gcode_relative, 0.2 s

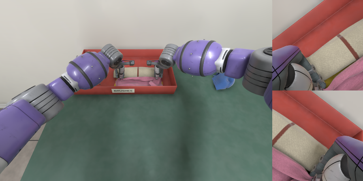R 610 -118 39, -14 0 -99, 99 1 -14, 0, tips 14 42 124, 21 50 126, 2 50 125, -13 47 122. L 608 84 39, -14 0 -99, -99 0 14, 0, tips 12 -45 123, 22 -48 125, 7 -55 126, -13 -47 122. Base. Head 0 54. Camera 140 0 549, 59 0 -81, 0 -100 0

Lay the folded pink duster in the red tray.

T1 M100 (thumb) -3.3 -20.9 14.3
T1 M100 (index) 2.1 18.2 9.8
T1 M100 (middle) -1.1 9.6 3.8
T1 M100 (ring) 0.0 6.4 0.0
T2 G91 G1 X-0.6 Y-0.2 Z-0.6 A0.0 B-2.0 C-0.1 S0.0
